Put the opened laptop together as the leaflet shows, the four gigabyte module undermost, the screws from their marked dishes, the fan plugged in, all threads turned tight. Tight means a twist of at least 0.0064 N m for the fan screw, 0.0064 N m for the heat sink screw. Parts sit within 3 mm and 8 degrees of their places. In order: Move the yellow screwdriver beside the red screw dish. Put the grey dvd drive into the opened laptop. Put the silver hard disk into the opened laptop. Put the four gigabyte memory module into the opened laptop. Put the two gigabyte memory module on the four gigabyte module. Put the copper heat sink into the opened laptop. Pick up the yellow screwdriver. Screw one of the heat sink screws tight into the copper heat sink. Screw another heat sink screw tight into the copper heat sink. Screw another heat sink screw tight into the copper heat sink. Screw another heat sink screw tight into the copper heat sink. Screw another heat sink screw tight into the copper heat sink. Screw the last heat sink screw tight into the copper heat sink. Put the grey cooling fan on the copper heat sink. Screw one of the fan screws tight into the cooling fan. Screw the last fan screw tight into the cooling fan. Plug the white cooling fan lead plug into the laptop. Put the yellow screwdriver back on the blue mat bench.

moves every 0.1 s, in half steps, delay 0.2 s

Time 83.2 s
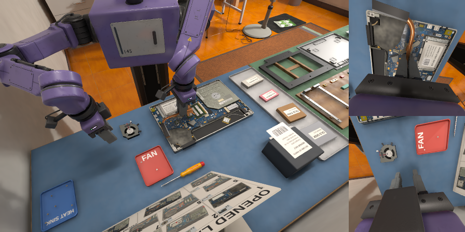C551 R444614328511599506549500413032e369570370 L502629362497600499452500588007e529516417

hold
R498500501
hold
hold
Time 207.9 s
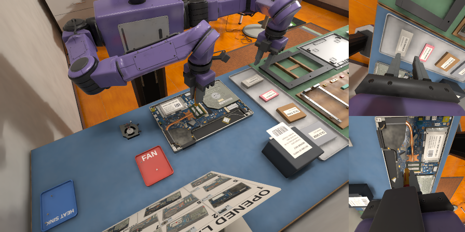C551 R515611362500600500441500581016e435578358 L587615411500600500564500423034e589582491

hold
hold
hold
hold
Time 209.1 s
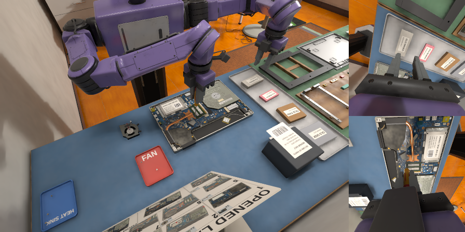C551 R516611362500600500441500581016e435578358 L587615411500600500564500423034e589582491

hold
hold
hold
hold
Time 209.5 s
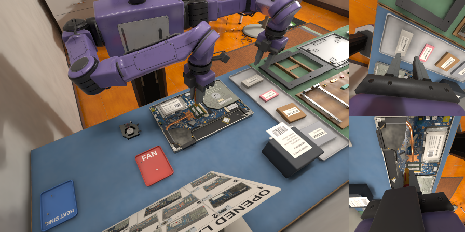C551 R516612362500600500441500581016e435578358 L587615411500600500564500423034e589582491

hold
hold
R498498501
R498494501
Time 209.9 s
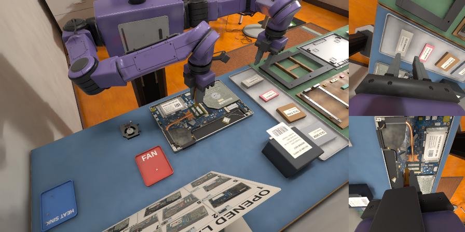C551 R516612362500600500441500581016e435578358 L587615411500600500564500423034e589582491

hold
R500496500
R500502500
R500504500
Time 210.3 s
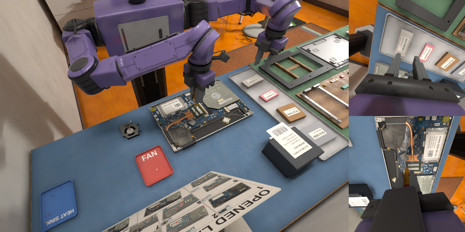C551 R515611362500600500441500581016e434578358 L587615411500600500564500423034e589582491

R500506500
hold
hold
hold
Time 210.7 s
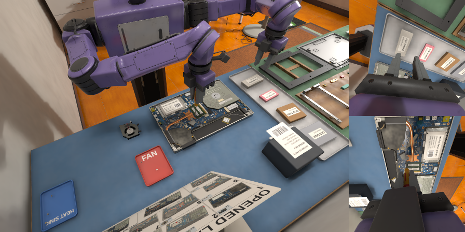C551 R516612362500600500441500581016e435578358 L587615411500600500564500423034e589582491

hold
hold
hold
hold
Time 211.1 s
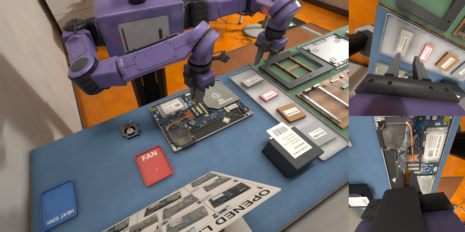C551 R516612363500600500441500581016e434578358 L587615411500600500564500423034e589582491

R500498500
R500492500
R497490500
R494488499
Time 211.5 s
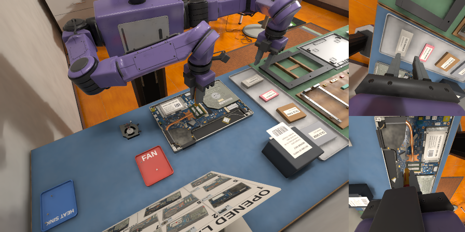C551 R516612362500600500441500581016e434578358 L587615411500600500564500423034e589582491

R493492498
hold
hold
hold
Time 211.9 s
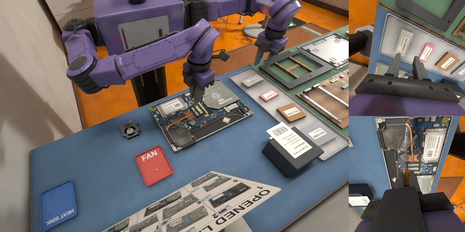C551 R515610362500600500441500581016e434577358 L587615411500600500564500423034e589582491

hold
R503502500
R504504502
R504506502
R503506500
R501506502
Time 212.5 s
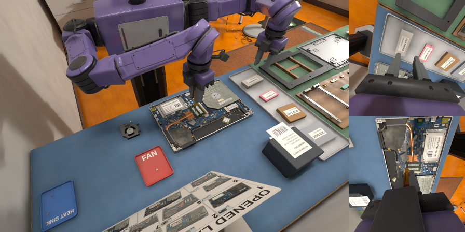C551 R515610362500600500441500581016e434577358 L587615411500600500564500423034e589582491

R500506500
hold
R500504500
hold
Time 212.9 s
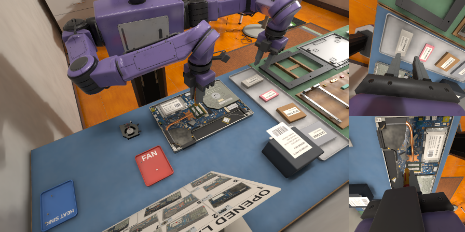C551 R515611362500600500441500581016e434578358 L587615411500600500564500423034e589582491

hold
hold
hold
hold
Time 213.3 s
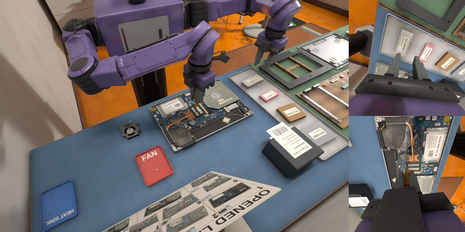C551 R516612362500600500441500581016e434578358 L587615411500600500564500423034e589582491

hold
hold
hold
hold
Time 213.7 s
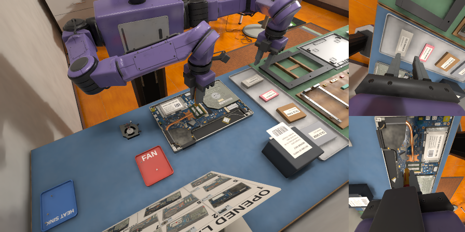C551 R516612362500600500441500581016e434578358 L587615411500600500564500423034e589582491

hold
hold
R497498500
R497494500
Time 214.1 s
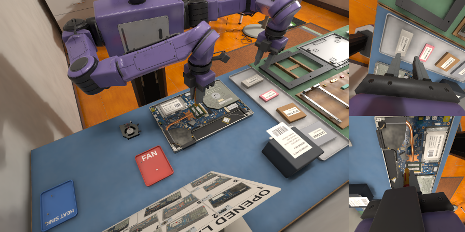C551 R516612362500600500441500581016e434578358 L587615411500600500564500423034e589582491

hold
R500496500
R500500500
R500504500
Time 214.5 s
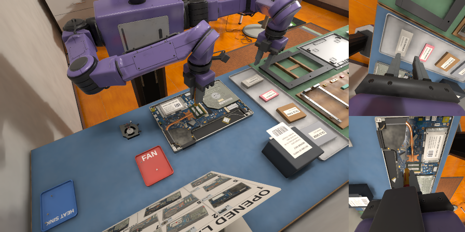C551 R515611362500600500441500581016e434577358 L587615411500600500564500423034e589582491

R500506500
hold
hold
hold
R500498500
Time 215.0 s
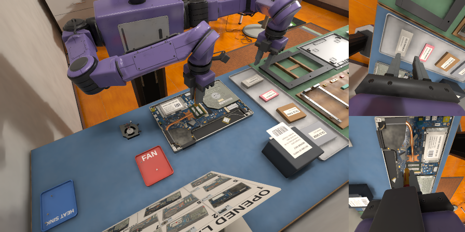C551 R515612362500600500441500581016e434578358 L587615411500600500564500423034e589582491

R500494500
hold
R500496500
R500502500
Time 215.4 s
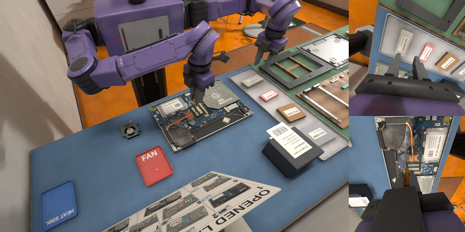C551 R515612362500600500441500581016e434577358 L587615411500600500564500423034e589582491

R500504500
R500506500
hold
hold
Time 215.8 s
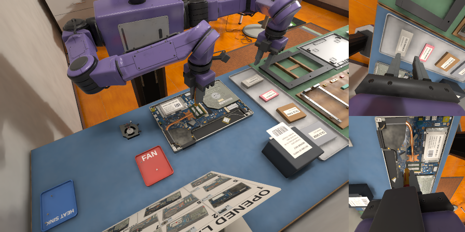C551 R516611362500600500441500581016e434577358 L587615411500600500564500423034e589582491

hold
hold
hold
R498498501e500504500
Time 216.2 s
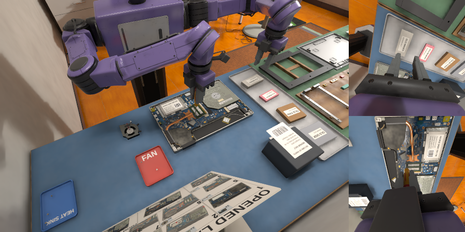C551 R516612362500600500441500581016e434578358 L587615411500600500564500423034e589582491

R498494501e500502500
hold
R500498500
R500502500
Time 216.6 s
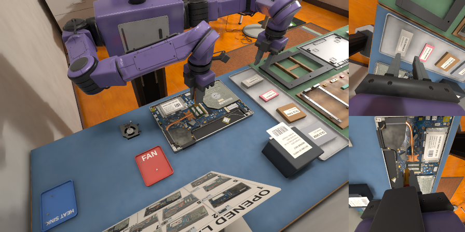C551 R515611362500600500441500581016e434578358 L587615411500600500564500423034e589582491

R500504500
R500504500
R500504500
hold
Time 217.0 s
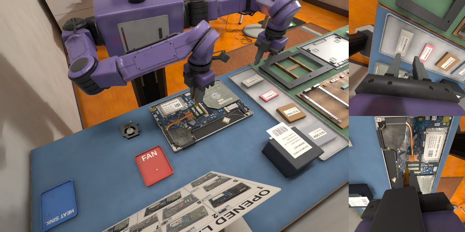C551 R515611362500600500441500581016e435578358 L587615411500600500564501423034e589582492

hold
R499502498
hold
hold
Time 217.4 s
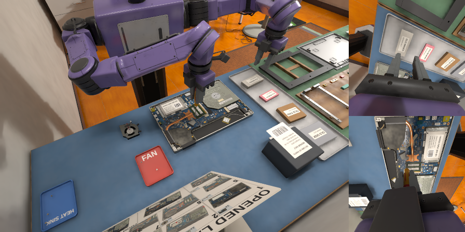C551 R516612363500600500441500581016e435578358 L587615411500600500564500423034e589582492

R499498498
R499494498
hold
R500498500
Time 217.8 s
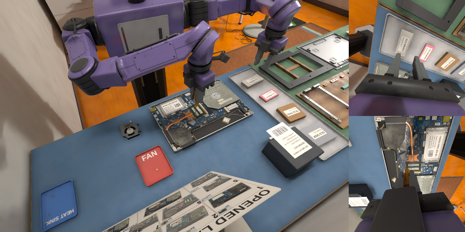C551 R515612362500600500441500581016e434578358 L587615411500600500564500423034e589582492

hold
R498504501
R498504501
R500504500
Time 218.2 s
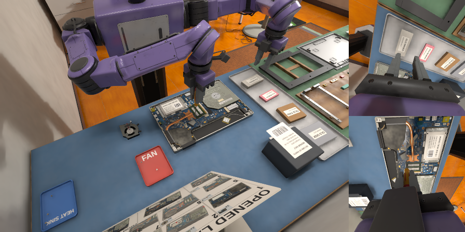C551 R515611362500600500441500581016e434578358 L587615411500600500564500423034e589582492

hold
R500502500
hold
hold
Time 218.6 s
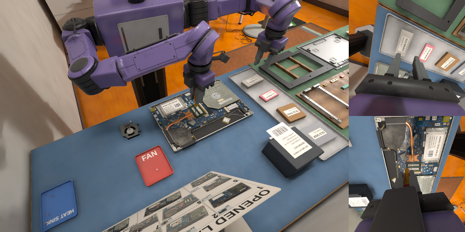C551 R515612362500600500441500581016e434578358 L587615411500600500564500423034e589582492

hold
hold
R500498500
R502494499
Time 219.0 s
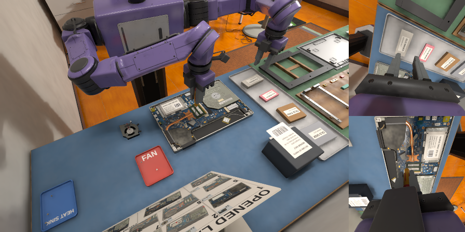C551 R515612362500600500441500581016e434578358 L587615411500600500564500423034e589582492

hold
R502496499
R500502500
hold
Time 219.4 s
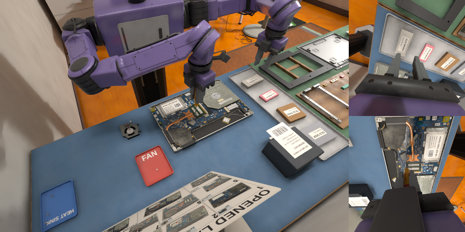C551 R516611362500600500441500581016e435578358 L587615411500600500564500423034e589582492

R498506501
hold
hold
R500502500
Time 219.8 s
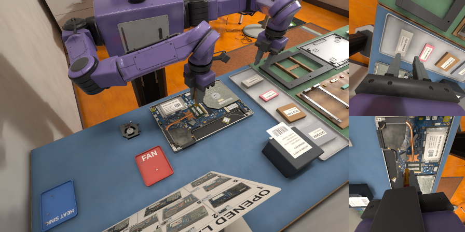C551 R516612362500600500441500581016e435578358 L587615411500600500564500423034e589582492

hold
hold
R499498498
R499494498
hold
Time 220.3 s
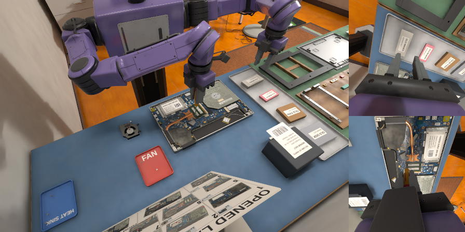C551 R516612362500600500441500581016e435578358 L587615411500600500564500423034e589582492

R500498500
hold
R501504502
R500504500
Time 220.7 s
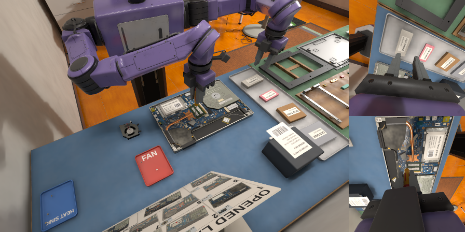C551 R516611362500600500441500581016e435577358 L587615411500600500564500423034e589582492

R500504500
hold
hold
hold
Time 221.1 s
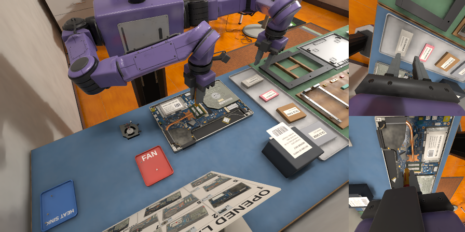C551 R516612362500600500441500581016e435578358 L587615411500600500564500423034e589582492

hold
R500498500
R500494500
hold
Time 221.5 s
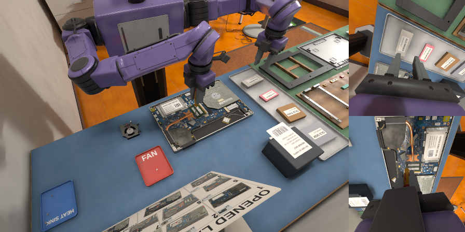C551 R516612362500600500441500581016e435578358 L587615411500600500564500423034e589582492

R500498500
hold
R500504500
R500504500
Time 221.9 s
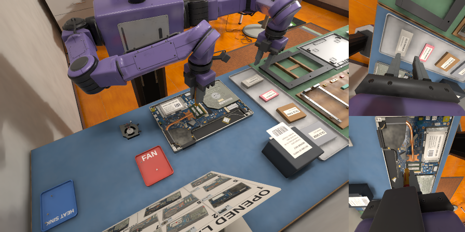C551 R516611362500600500441500581016e435577358 L587615411500600500564500423034e589582492

R500504500
hold
hold
hold
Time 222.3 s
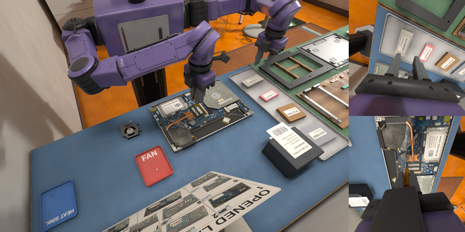C551 R516612362500600500441500581016e435578358 L587615411500600500564500423034e589582492

R499502498
hold
R498498501
R498494501
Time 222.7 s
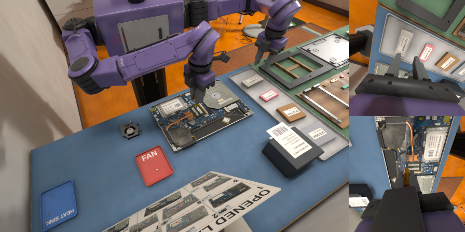C551 R516612362500600500441500581016e435578358 L587615411500600500564500423034e589582492

R497490500
R494488499
R493492498
hold
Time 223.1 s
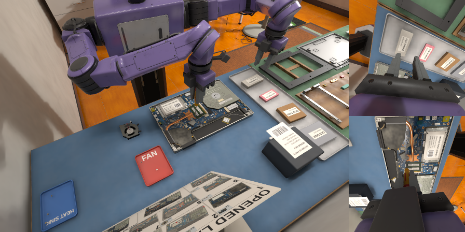C551 R516611362500600500441500581016e434577358 L587615411500600500564500423034e589582492

hold
hold
R500498500
hold
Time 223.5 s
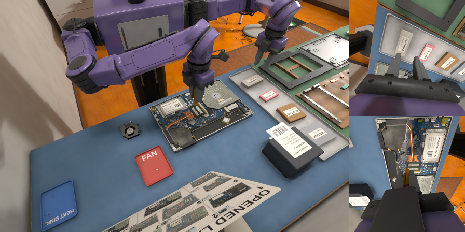C551 R515610362500600500441500581016e434577358 L587615411500600500564500423034e589582492

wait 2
R501502502
R504506502
R504508502
Re504512502
R501506502
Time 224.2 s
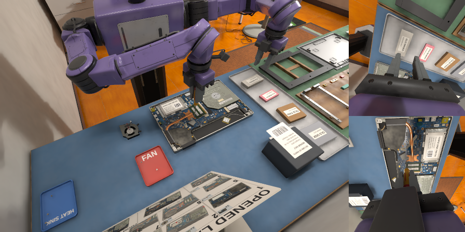C551 R515610362500600500441500581016e434577358 L587615411500600500564500423034e589582492

hold
R500504500
R500504500
hold
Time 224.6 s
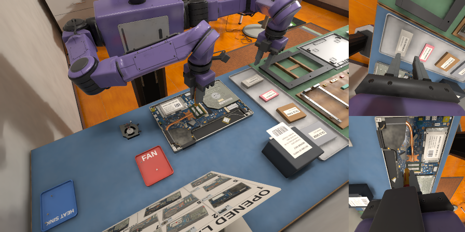C551 R515611362500600500441500581016e435578358 L587615411500600500564500423034e589582491

hold
hold
hold
hold
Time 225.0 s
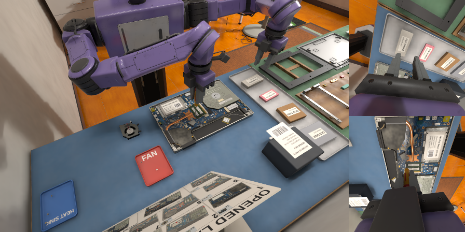C551 R516612362500600500441500581016e435578358 L587615411500600500564500423034e589582491

R498498501
R498494501
hold
R500496500
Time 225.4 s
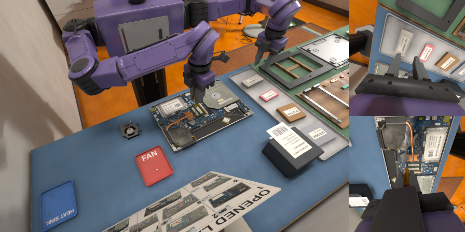C551 R516612362500600500441500581016e435578358 L587615411500600500564500423034e589582491

R500502500
hold
R500506500
hold
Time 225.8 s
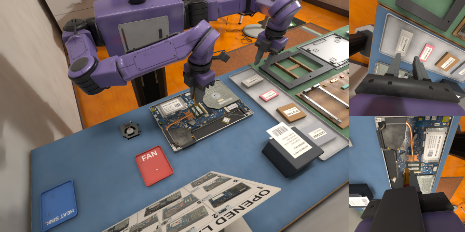C551 R515611363500600500441500581016e435578358 L587615411500600500564500423034e589582491

hold
hold
hold
hold
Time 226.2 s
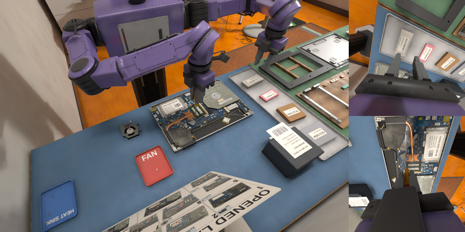C551 R516612363500600500441500581016e435578358 L587615411500600500564500423034e589582491

hold
hold
R497498500
R497494500
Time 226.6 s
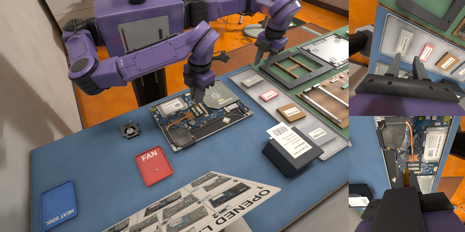C551 R516612363500600500441500581016e434578358 L587615411500600500564500423034e589582491

hold
R500496500
R500502500
R500504500
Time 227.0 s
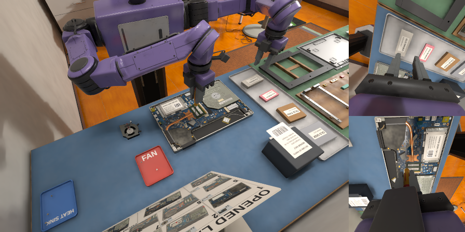C551 R515611362500600500441500581016e434578358 L587615411500600500564500423034e589582491

hold
R500504500
hold
hold
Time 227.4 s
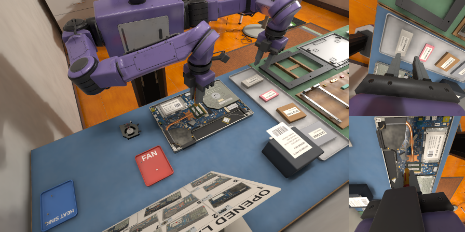C551 R515612362500600500441500581016e434578358 L587615411500600500564500423034e589582491

hold
hold
hold
hold
